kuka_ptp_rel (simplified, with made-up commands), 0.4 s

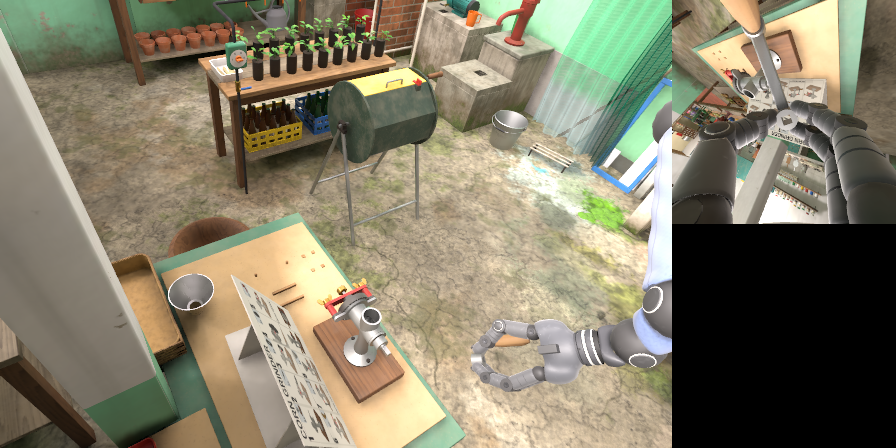R joints 97 28 -105 106 -75 -42 57, 911 -108 1205, 69 -13 -71, -18 92 -35, 13, tips 0 -18 176, 15 17 177, -15 18 177. Torso joints 919. Base. Camera 1228 322 1964, 2 -70 -72, -99 -12 9

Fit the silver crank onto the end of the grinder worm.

PTP_REL {A1 0.42, A2 -2.07, A3 -2.00, A4 -0.50, A5 -1.42, A6 -2.70, A7 7.19}
GRIP(0.0)
SET_torso({t1 1.0})
